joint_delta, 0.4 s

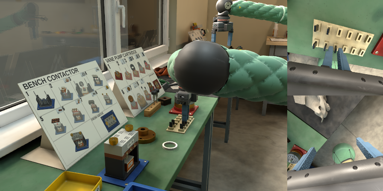R joints 117 48 -98 100 -70 98 -108, 756 -247 281, 0 0 -100, -32 -95 0, 110. L joints 120 62 -122 125 98 -78 76, 624 307 44, 0 0 -100, 31 -95 0, 14. Torso joints 464. Camera 52 1209 474, 63 -71 -30, -75 -66 -1

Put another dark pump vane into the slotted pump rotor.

L500498501500501500501500
